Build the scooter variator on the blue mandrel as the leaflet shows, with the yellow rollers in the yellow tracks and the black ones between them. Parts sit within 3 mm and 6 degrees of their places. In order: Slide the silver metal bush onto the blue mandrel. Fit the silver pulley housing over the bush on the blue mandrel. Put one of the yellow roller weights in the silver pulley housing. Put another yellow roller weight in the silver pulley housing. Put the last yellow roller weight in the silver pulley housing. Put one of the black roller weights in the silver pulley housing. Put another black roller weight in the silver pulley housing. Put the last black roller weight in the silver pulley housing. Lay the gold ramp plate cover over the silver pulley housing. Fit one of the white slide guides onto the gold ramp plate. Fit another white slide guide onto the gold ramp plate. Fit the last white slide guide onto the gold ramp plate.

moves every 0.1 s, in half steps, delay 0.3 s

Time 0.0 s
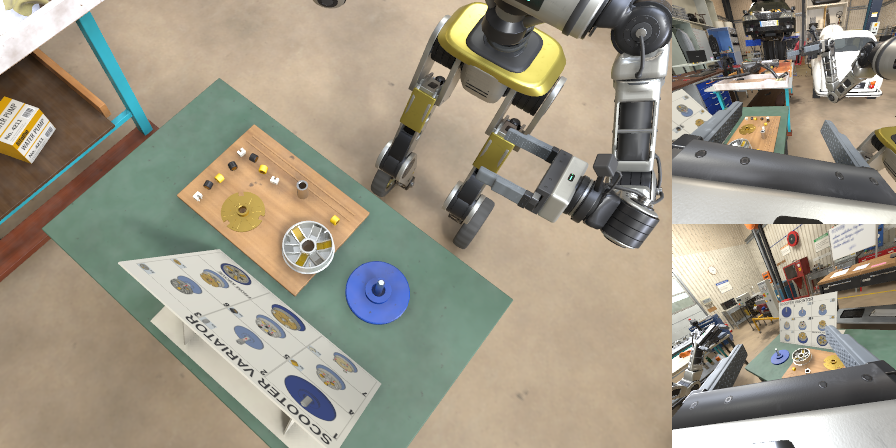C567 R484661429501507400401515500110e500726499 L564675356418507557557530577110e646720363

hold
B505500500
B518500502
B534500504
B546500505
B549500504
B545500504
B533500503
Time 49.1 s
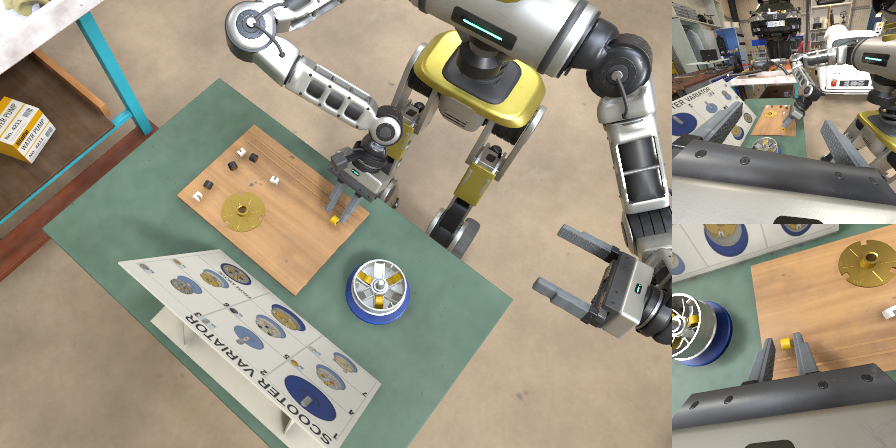C567 R503743358459578452424500565027e465677415 L579675314417507556555530578110e645711339

R500502500
hold
R500500500500500500486
hold
hold
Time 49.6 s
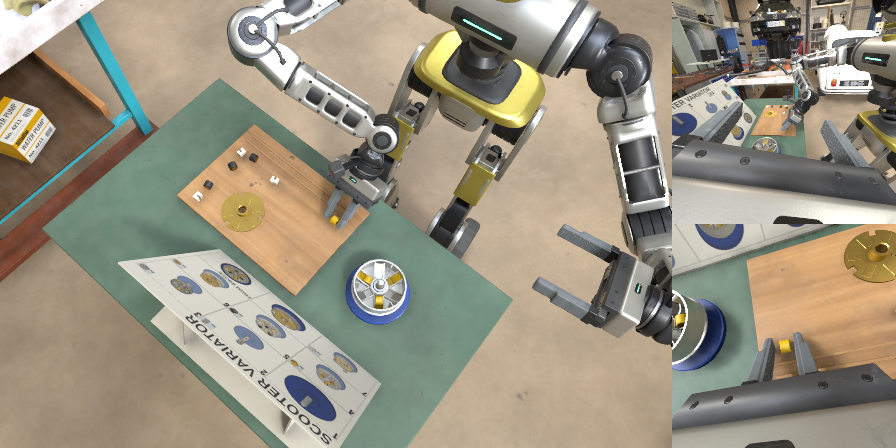C567 R503748357459578452424500565027e466679415 L579675314417507556555530578110e645711339

hold
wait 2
R500476500
R502452497e498466496
R512432486504506498500
R525424471505510496500
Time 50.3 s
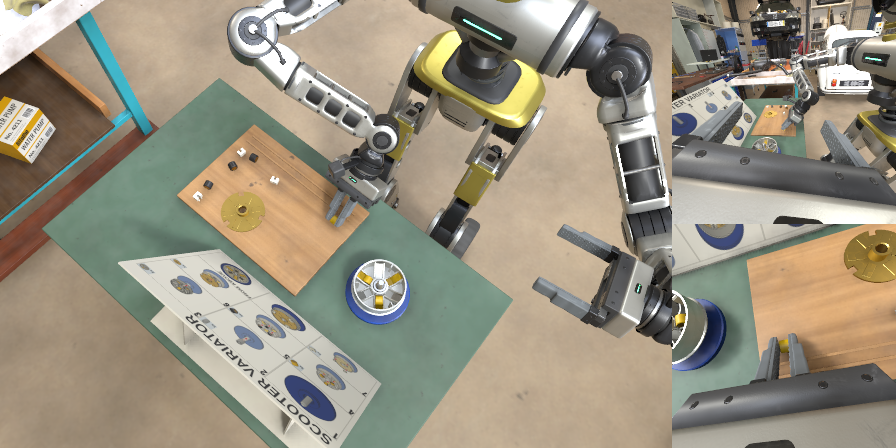C567 R503747357459578452424500565014e466679415 L579675314417507556555530578110e645711339

R542440451507516493500
R556464434510522490500
R565482428512524489500
R566492427511524488500
R566496427508524489500
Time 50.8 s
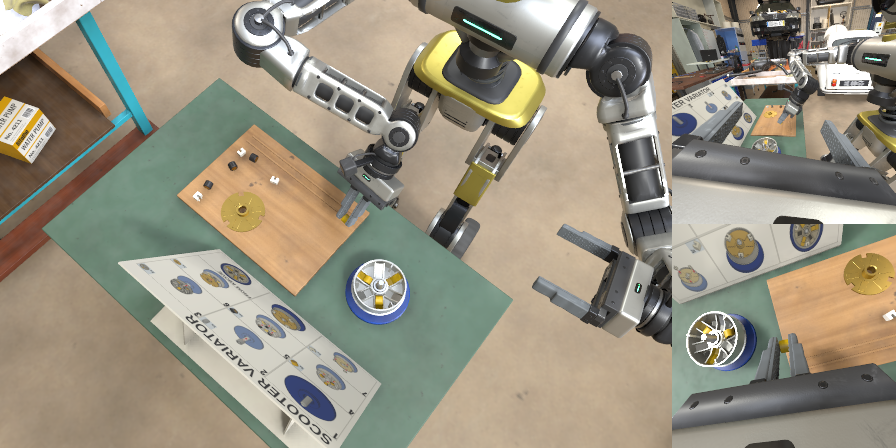C567 R509730349458581459431500572014e470671408 L579675314417507556555530578110e645712339

R562498429508524489500
R554506440505520489500
R539512454504514491500
R522516472501508496500
R510520485500504497500
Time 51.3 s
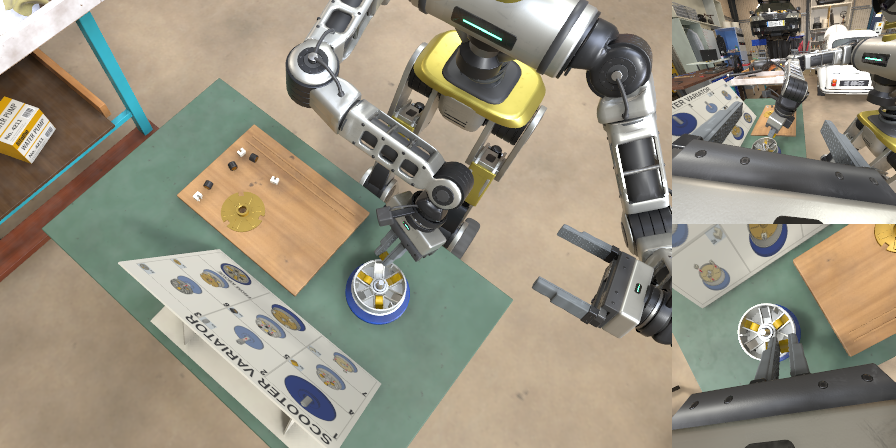C567 R527729329461589478449499586014e493673390 L579675314417507556555530578110e645712339

R502516494
R500510497
hold
hold
hold
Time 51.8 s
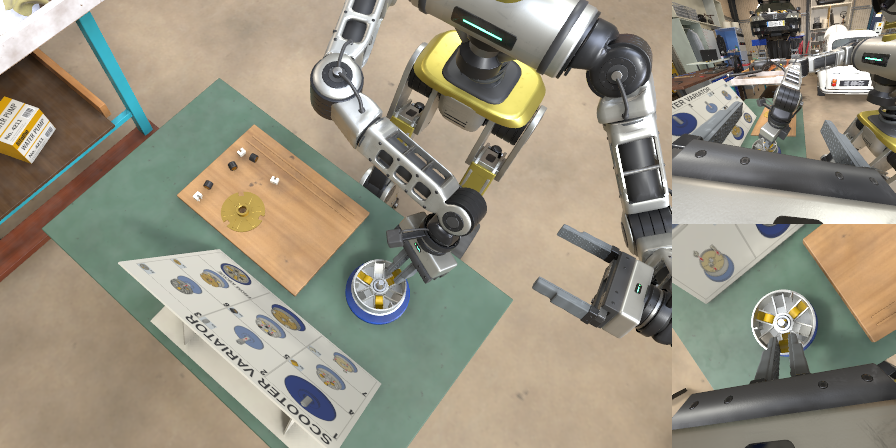C567 R531733323463591481454500589014e503676386 L579675314417507556555530578110e645712339

hold
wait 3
R499514502
R499528502
R499532502
R500526500
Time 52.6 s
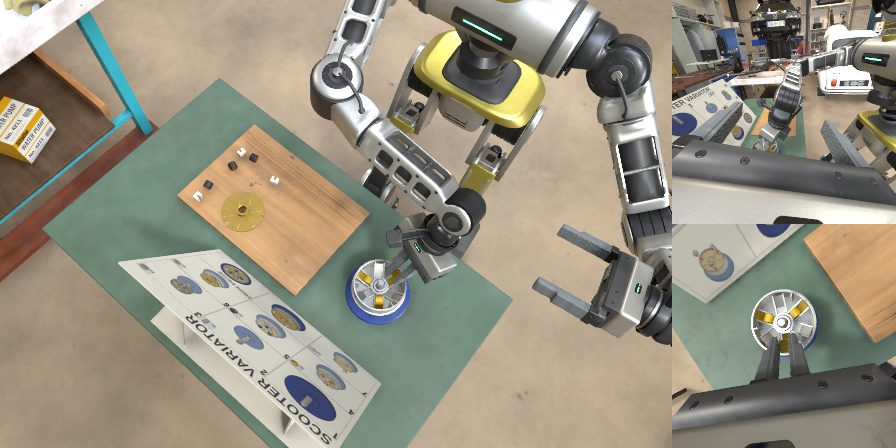C567 R531733323463591481454500589014e502676386 L579675314417507556555530578110e645712339

R500518500
R500514500
hold
hold
hold
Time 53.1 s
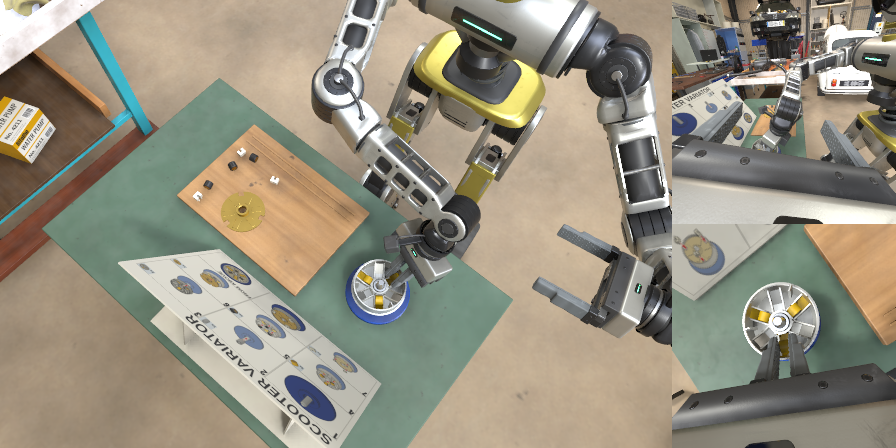C567 R531740323463591481454500589014e503680386 L579675314417507556555530578110e645712339

R502502501500500500503
hold
R501502498
hold
hold
